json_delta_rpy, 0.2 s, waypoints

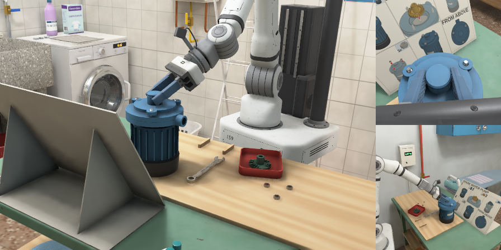R 606 56 203, 77 -29 -57, -35 -94 0, 37. Base. Camera 1234 792 493, -67 -66 -35, -71 71 3

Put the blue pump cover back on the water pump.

{"arm": {"position": {"x": -0.9, "y": 0.1, "z": -3.3}, "rotation": {"roll": -0.3, "pitch": -0.2, "yaw": 0.9}, "grip": 0.25}, "base": {"forward": -0.3, "left": 0.0, "turn_left": 0.0}}
